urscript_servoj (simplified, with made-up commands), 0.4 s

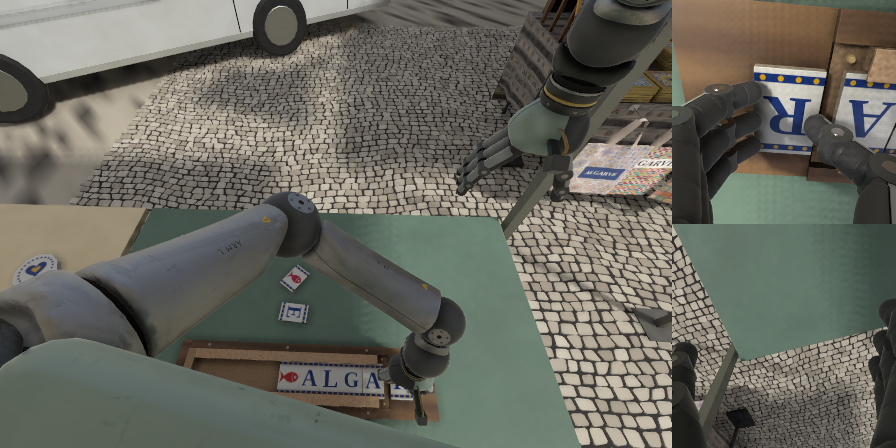R joints 132 28 -123 101 -72 33 68, 532 -176 453, 0 0 -100, 0 100 0, 126, tips 0 -75 145, 23 74 147, 0 74 147, -23 74 147. L joints 64 -9 -115 87 -67 -24 109, 291 -101 33, -1 -1 -100, -21 98 0, 30, tips 0 24 144, 23 -24 146, 0 -24 146, -23 -24 146. Torso joints 912. Base. Head 14 53. Camera 128 16 810, 58 15 -80, 24 -97 0
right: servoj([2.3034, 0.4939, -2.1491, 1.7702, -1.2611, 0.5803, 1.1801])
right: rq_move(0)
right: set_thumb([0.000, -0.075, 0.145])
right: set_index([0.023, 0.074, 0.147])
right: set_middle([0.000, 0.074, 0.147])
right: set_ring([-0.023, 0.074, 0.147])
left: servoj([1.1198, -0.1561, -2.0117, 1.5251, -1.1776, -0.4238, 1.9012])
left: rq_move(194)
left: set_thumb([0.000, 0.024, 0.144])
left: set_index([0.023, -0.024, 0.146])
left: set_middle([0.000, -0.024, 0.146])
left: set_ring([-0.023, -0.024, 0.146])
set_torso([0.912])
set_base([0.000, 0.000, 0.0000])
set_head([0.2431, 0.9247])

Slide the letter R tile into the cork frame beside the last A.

left: servoj([1.1177, -0.1310, -2.0206, 1.5512, -1.1691, -0.4357, 1.8920])
left: rq_move(224)
left: set_thumb([0.000, 0.002, 0.135])
left: set_index([0.023, -0.013, 0.144])
left: set_middle([0.000, -0.012, 0.143])
left: set_ring([-0.023, -0.014, 0.143])
set_base([0.000, 0.000, 0.0002])
set_head([0.2412, 0.9249])
